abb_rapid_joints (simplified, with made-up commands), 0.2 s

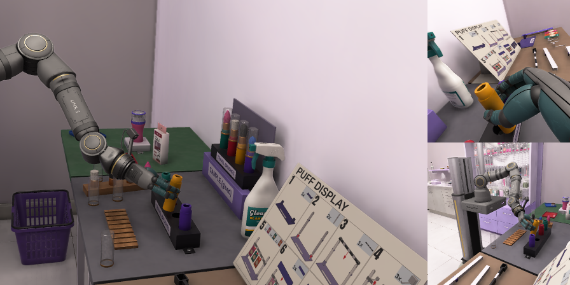R joints -30 69 -55 109 15 -30 121, 591 -218 109, 89 1 -46, 2 -100 0, 23, tips 12 21 104, 18 57 105, 4 58 105. Torso joints 518. Base. Camera 254 -1316 623, 35 88 -32, 94 -34 9
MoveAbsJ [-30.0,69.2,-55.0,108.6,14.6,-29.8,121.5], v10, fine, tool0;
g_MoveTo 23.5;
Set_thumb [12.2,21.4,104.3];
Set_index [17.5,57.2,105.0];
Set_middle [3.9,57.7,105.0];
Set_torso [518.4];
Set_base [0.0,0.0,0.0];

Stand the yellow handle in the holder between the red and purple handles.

MoveAbsJ [-28.8,77.4,-53.7,104.8,26.9,-39.0,123.6], v200, fine, tool0;
g_MoveTo 8.7;
Set_thumb [13.7,31.9,101.5];
Set_index [17.3,50.4,103.3];
Set_middle [3.9,54.4,104.0];
Set_base [0.0,-0.1,0.0];
